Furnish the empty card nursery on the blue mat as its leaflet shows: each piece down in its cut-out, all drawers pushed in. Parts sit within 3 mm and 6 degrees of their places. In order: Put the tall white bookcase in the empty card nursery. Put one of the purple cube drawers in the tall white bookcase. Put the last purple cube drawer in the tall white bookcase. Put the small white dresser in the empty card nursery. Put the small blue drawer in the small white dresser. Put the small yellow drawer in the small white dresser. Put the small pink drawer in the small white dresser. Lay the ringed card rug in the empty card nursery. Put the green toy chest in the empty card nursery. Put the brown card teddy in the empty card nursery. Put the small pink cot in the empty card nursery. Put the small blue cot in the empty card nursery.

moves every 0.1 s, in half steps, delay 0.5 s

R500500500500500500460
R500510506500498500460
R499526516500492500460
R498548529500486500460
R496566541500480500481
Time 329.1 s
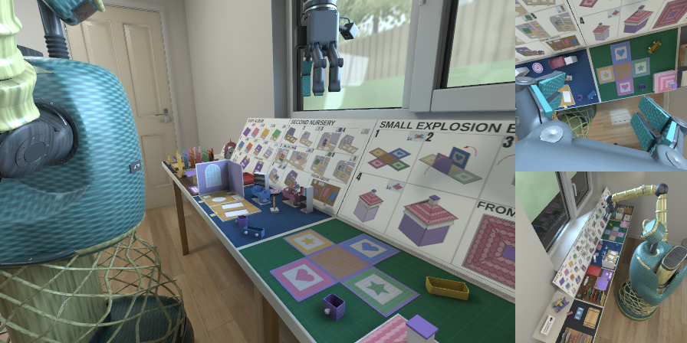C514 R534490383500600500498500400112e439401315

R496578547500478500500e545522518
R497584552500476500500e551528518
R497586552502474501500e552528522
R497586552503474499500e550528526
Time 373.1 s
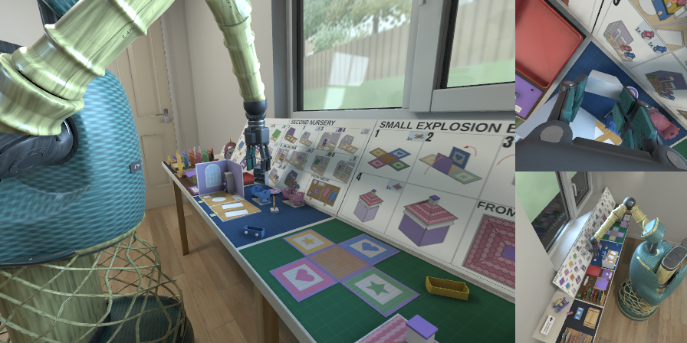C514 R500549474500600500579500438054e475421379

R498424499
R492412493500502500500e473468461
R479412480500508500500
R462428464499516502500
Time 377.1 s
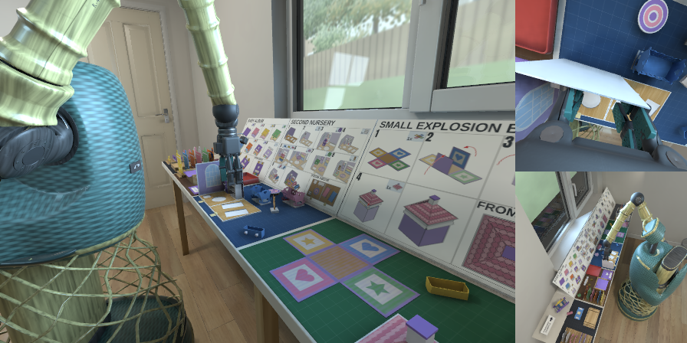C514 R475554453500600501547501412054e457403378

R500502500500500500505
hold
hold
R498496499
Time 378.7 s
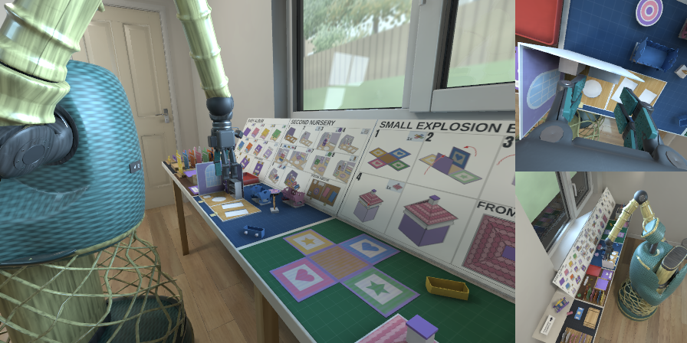C514 R471547450500600501547501412059e452399373

R504502482500496500494
R511506462501490498500
R518512436501484498500e511508443
R522514419500480500500
R526518407500478500500
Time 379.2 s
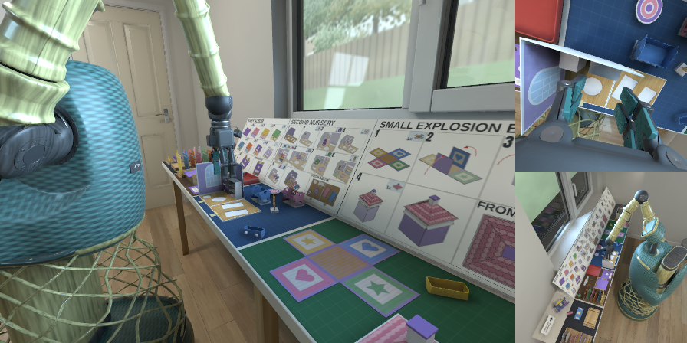C514 R470547450500600501547501412059e452399372

R526518405501476498500e508514414
R526518405501476498500e506518409
R527518404501476498500e502520408
R527518404499476497500e498524406
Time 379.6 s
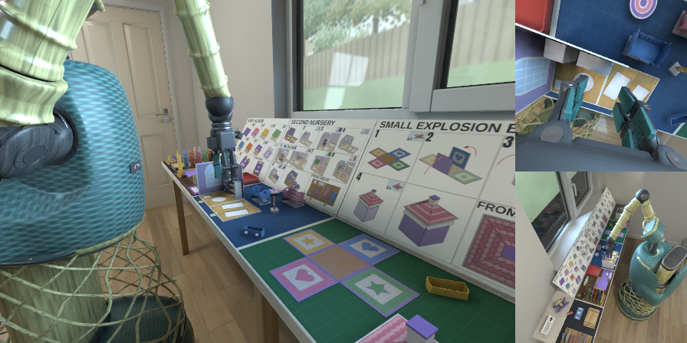C514 R474549437500600502556501417053e454400360

R526516405499476497500
R526518405498476499500
R527518404500476500500e488534401
R526518405501476498500e482536399
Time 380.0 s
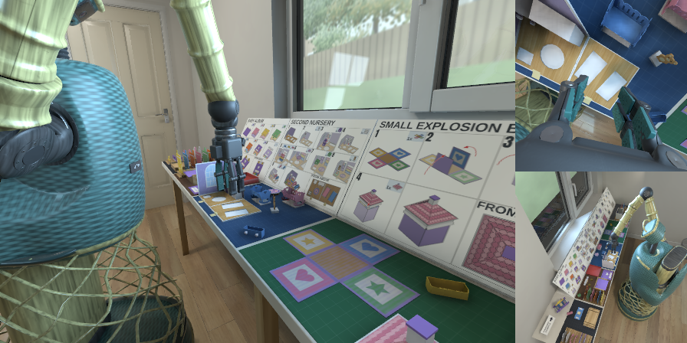C514 R480553416501600503570501429053e456404339

R524516411499478497500e479536408
R519512433499482497500e482526437
R514508458498488499500e488514462
R508504475498494499500
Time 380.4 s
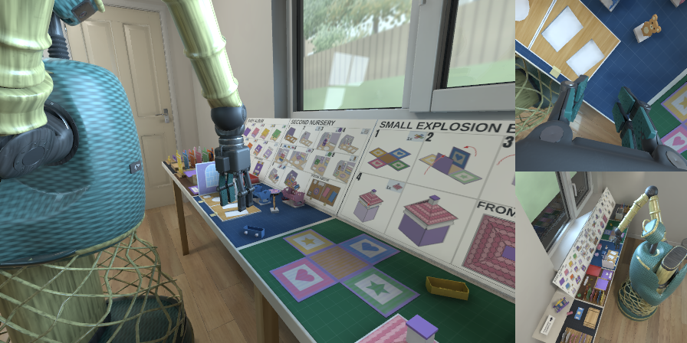C514 R485557397501600503581501441053e454412317

R505502487
R502498494
R503498499
R502500501500498500500
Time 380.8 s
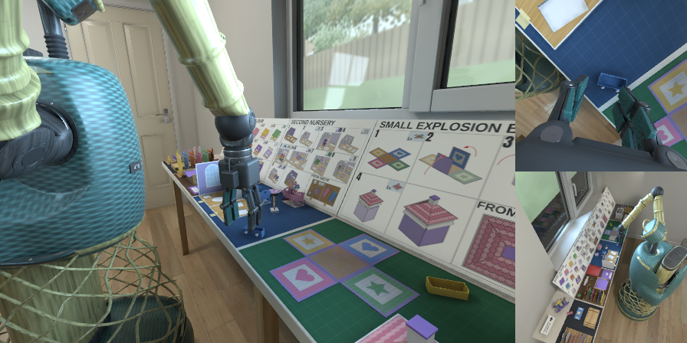C514 R490561379501600504589501454053e451418301

hold
hold
hold
hold
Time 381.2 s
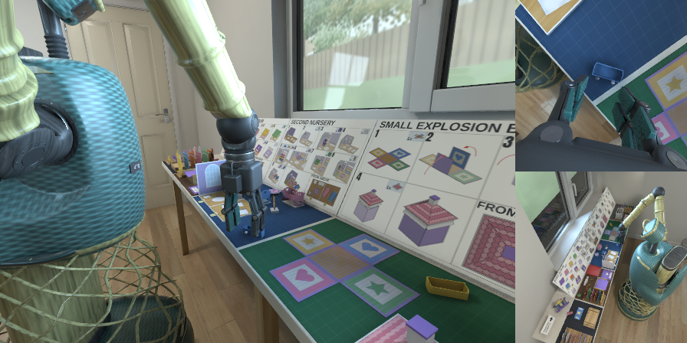C514 R491561377502600504589500455053e450419300

R499506497500500500492
R499514496
R499522497
R499528497
R500522500
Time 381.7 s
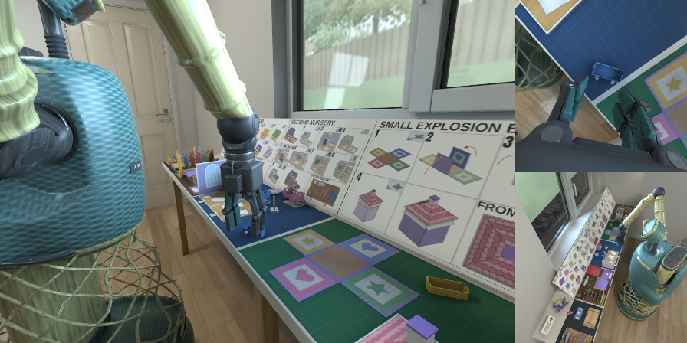C514 R491561377501600504590500456053e450419299

R501514503
R501506504
R501504504
hold
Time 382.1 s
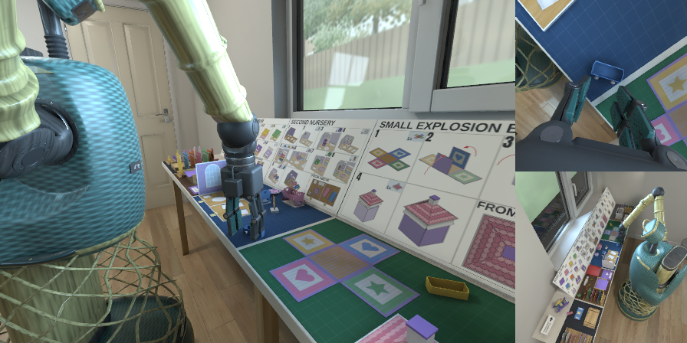C514 R491565377501600504590501456045e453420301

hold
hold
R500500500500500500488
hold
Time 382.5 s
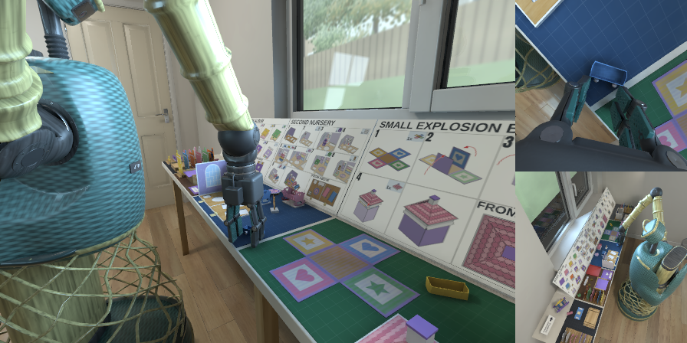C514 R491567377501600504590500456046e455421303

hold
R500498500500500500495
R500494500
R499484502e491498490
R499478502e485494488
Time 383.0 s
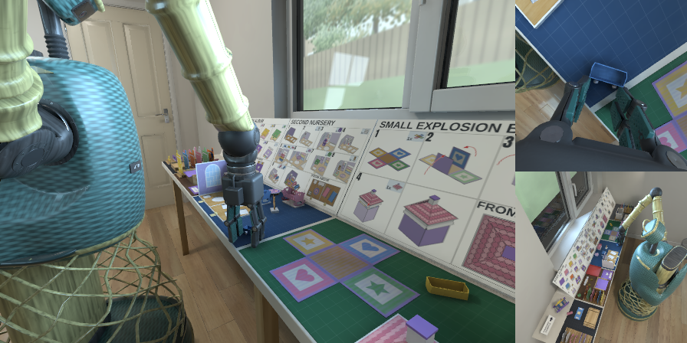C514 R491568377501600504590500456036e455421303

R500474500e482492490
R500478500e484494490
Re493498496
hold
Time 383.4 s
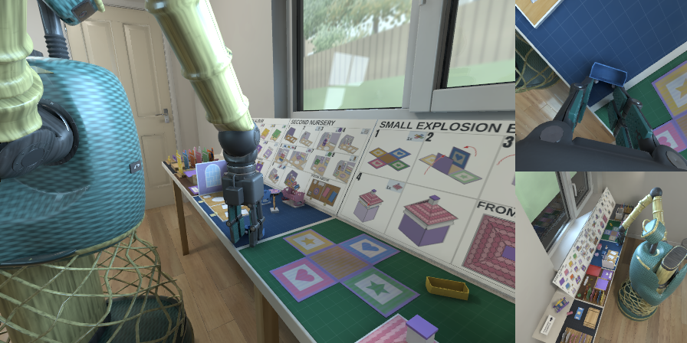C514 R491566377501600504590501456035e454420302

hold
hold
R492500518500506500500
R482500540500512500500
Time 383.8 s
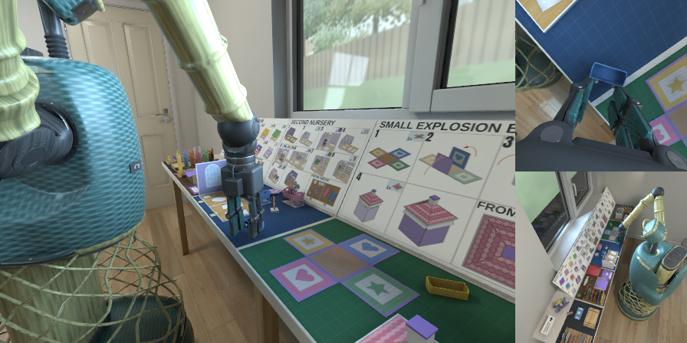C514 R491562377502600504590500456035e451419300

R472498564498516499500e522472571
R464498579500520500500e527470588
R461500588500522500500e526466604
R459500594502524501500e521468611
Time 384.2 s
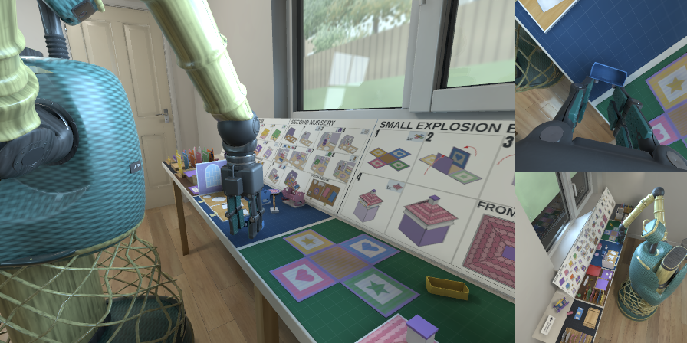C514 R491562377501600504589501455035e451419301

R457500595502526501500e515468615
R457498595502526501500e508470617
R459498596502524501500e501474619
R459498596502524501500e496478617
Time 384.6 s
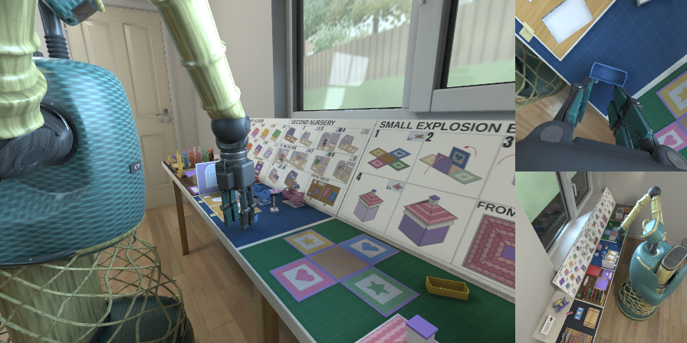C514 R484562395503600503581500442035e457411321

R459498596502526501500e490480615
R459500596502526501500e484486613
R461502594502524501500e482490608
R467504590503522499500e483496600
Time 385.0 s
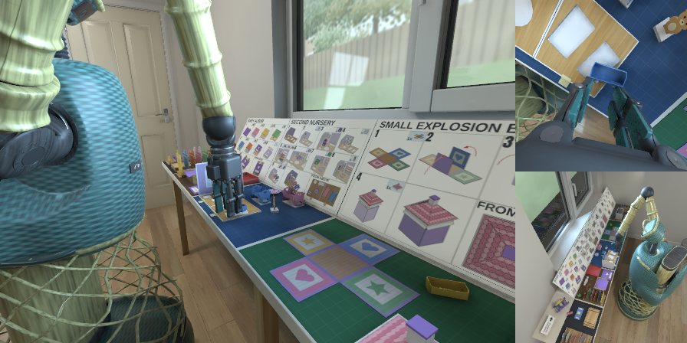C514 R475562413503600503571500429035e458404349

R480508569503516499500e492504573
R494512542502510501500e501508547
R505512521e507510523
R507510511e507508511
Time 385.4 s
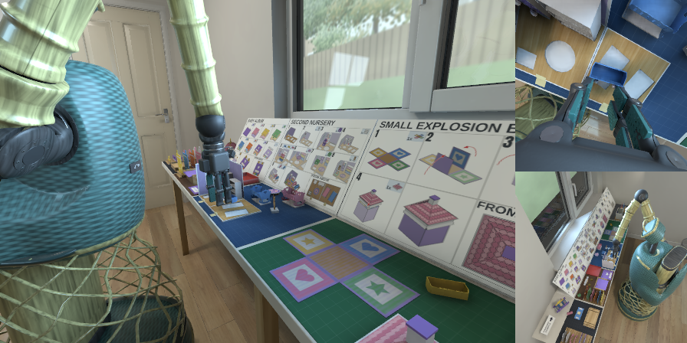C514 R466562434503600502556500417035e455401375

Re502504505
R502500501
hold
hold
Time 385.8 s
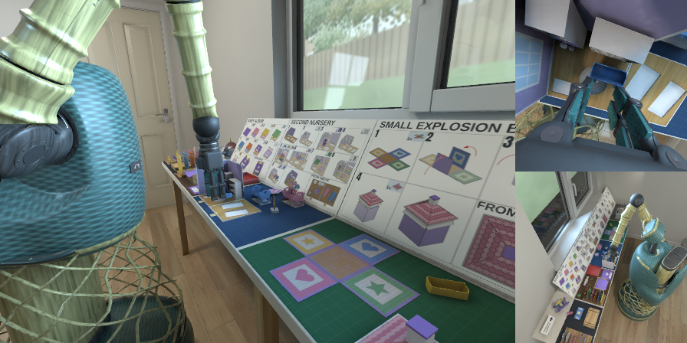C514 R463564447504600503547500412035e454402387

hold
hold
hold
R502502501
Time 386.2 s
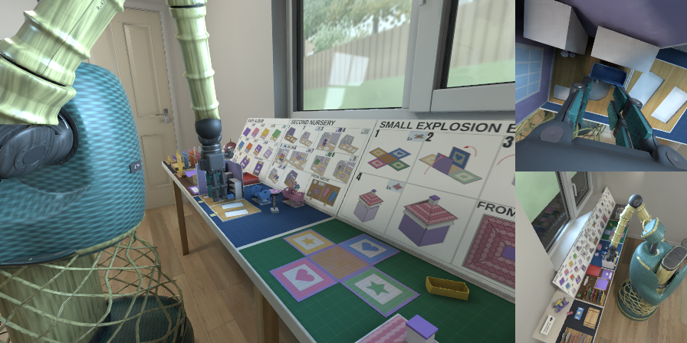C514 R463565448504600503547501412035e454403387

R504504501
R504504501
R506500502
R508498503
R509500505
R509500505
R507500504
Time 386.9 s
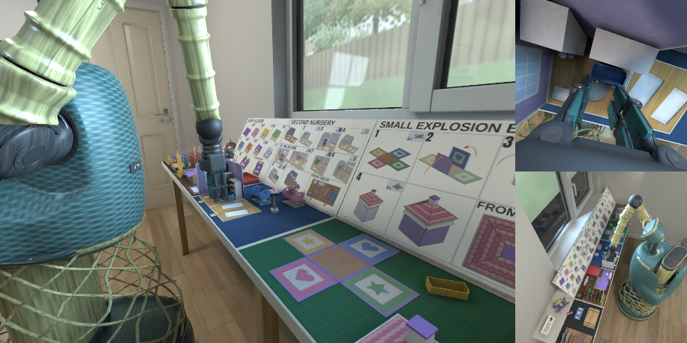C514 R464566448504600503547501412035e455403388

R507500504
R509500505
R509500505
R509500505
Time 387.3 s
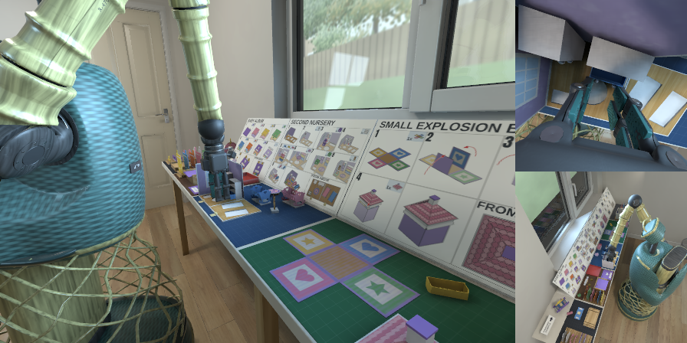C514 R466566449504600503547501412035e456404387

R507500504
R507500504
R508500503
R508500503
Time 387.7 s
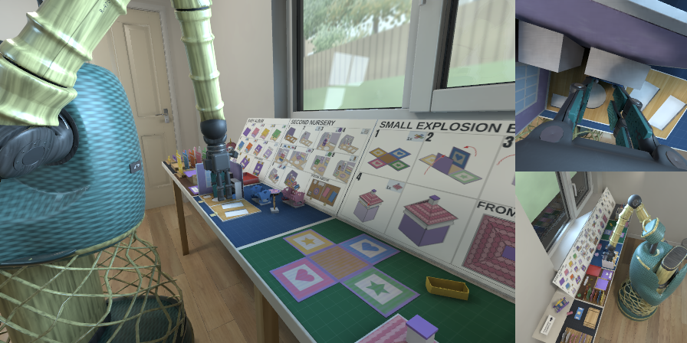C514 R468566450504600503547501412035e457405387

hold
R501500503
hold
hold
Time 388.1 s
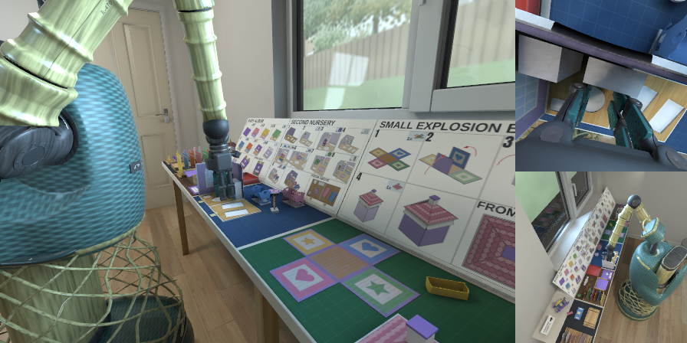C514 R469566451504600503547501412035e458406387

hold
R500500500500500500510
hold
hold
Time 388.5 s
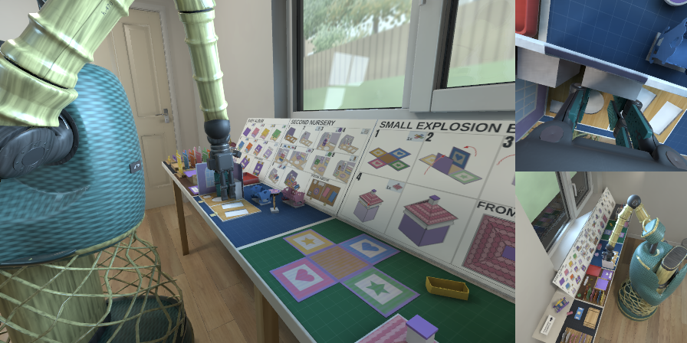C514 R470566451504600503547501412035e459406387

hold
R498498499
R493498496
R487494494
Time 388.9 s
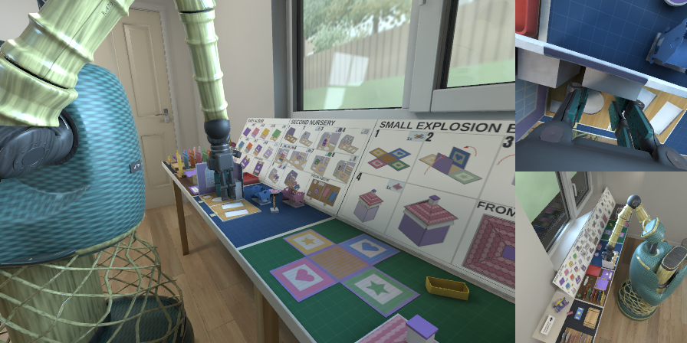C514 R470566451504600503547501412046e459406387

R484488492
R484484492
R489486494
R495490496
hold
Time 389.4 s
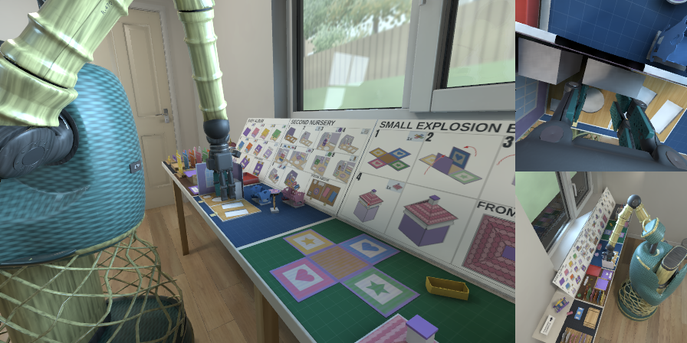C514 R468565450504600503547501412046e458405386

R498498499
hold
hold
R500480500500500500506
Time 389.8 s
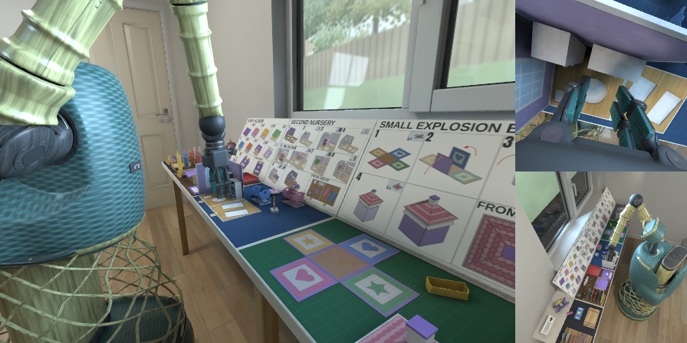C514 R466562449504600503547501412045e455403384

R500458500e495488452
R504434493500502500500
R514424484500504500500
R536438462499508502500
R556462441499512502500e503504406
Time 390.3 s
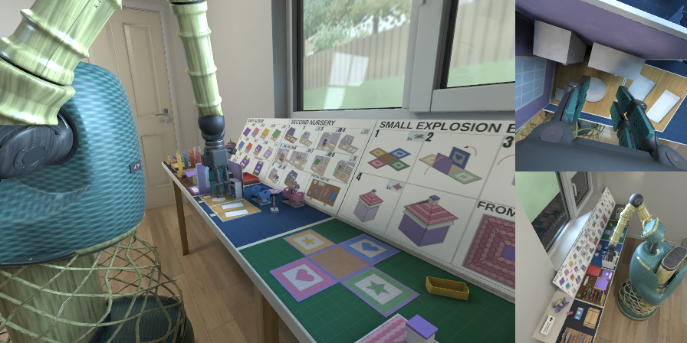C514 R466561449504600503547501412046e455402382

R567488428499514502500e510512417
R568500424500516500500e510514429
R570506425498516499500
R571508423497516501500
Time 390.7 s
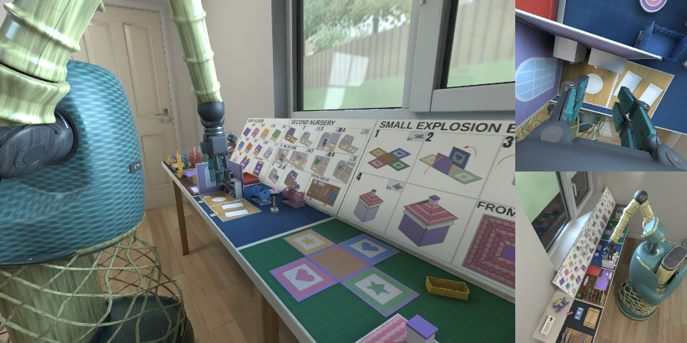C514 R468547446504600503545501411052e452398365

R571508423497516501500
R571506423500516500500e505518442
R568504424498516499500e505520442
R571506423498518499500e506520447
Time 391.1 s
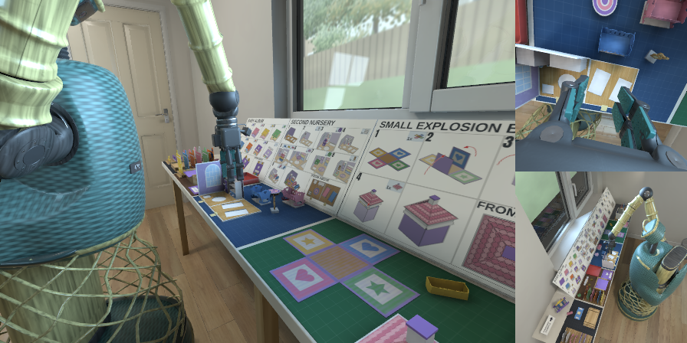C514 R483545430503600503535502406052e454401348

R570508425498518499500e506520453
R570506425498516499500e505522455
R570504425498514499500e504522457
R571506423498516499500e505522460
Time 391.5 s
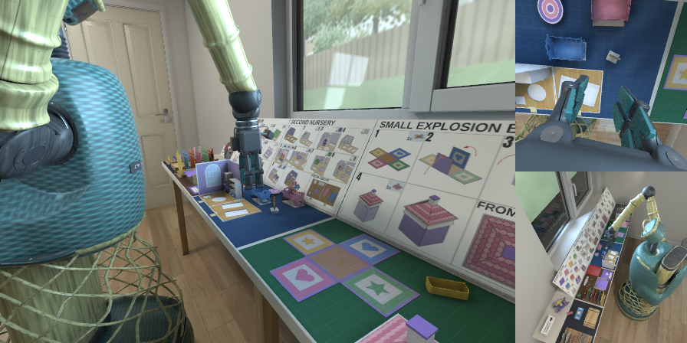C514 R500546411502600502522502402052e456406334

R571508423498516499500e507524462
R572506425498516499500e508526465
R570504425500516500500
R570506425500516500500
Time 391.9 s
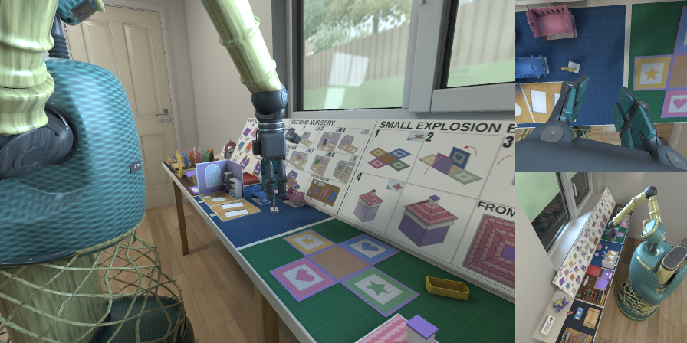C514 R513548396502600502511502401052e457411323

R570506425498516499500
R572506425498516499500e514528477
R570506425498516499500e515534474
R571506423498516499500
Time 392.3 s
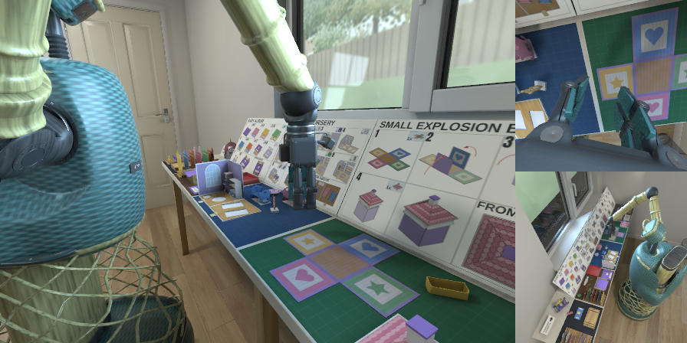C514 R529549379502600501499501400052e459417313

R570506425500516500500
R570504427500516500500
R570506425498516499500e522536486
R570508425498516499500e524540487
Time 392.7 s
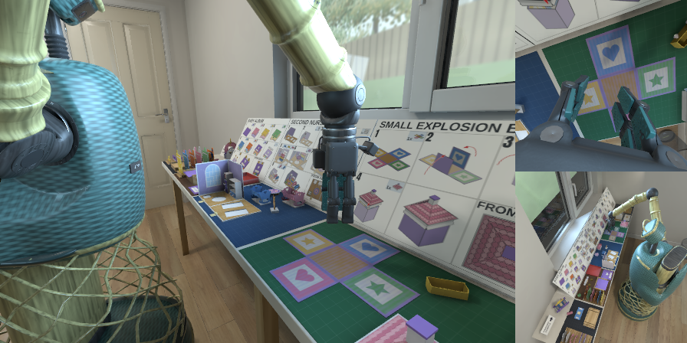C514 R546550360501600501485501401052e462424307

R567518428498514499500e526544492
R560526436498514499500e529546495
R542532459e524536498
R519530483501504498500e516522501
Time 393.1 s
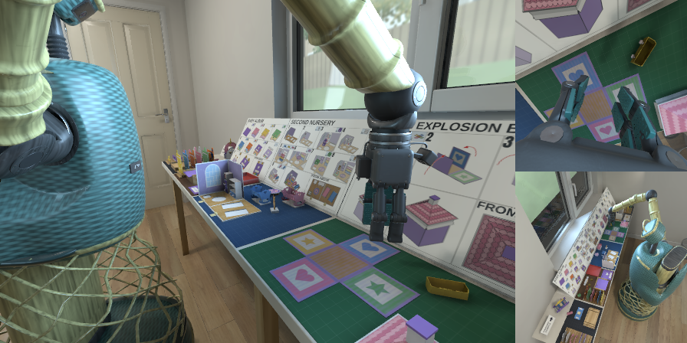C514 R562552343500600501473501404052e466432304

R505522498e508510503
R499514502e504506501
R499508502
hold
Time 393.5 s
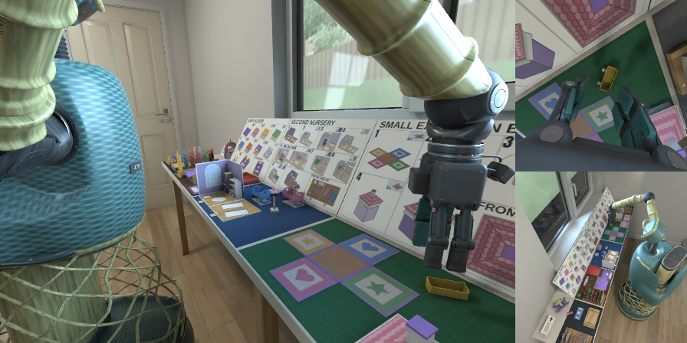C514 R574557330499600501464501407052e472442302

hold
hold
hold
hold
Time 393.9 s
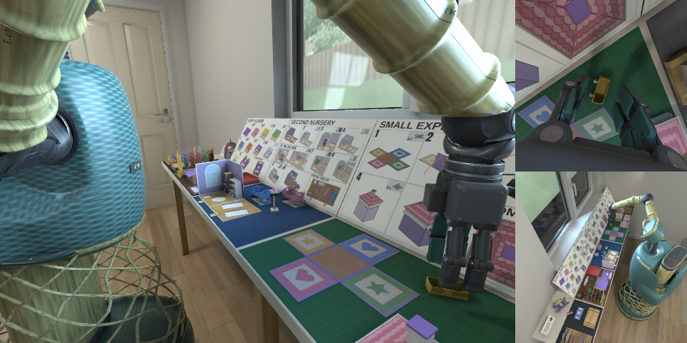C514 R575561329500600501464501407052e473444302

hold
R499504504498500499488
R496510505498502499500
R496518505500502500500
R498524506
R499522504
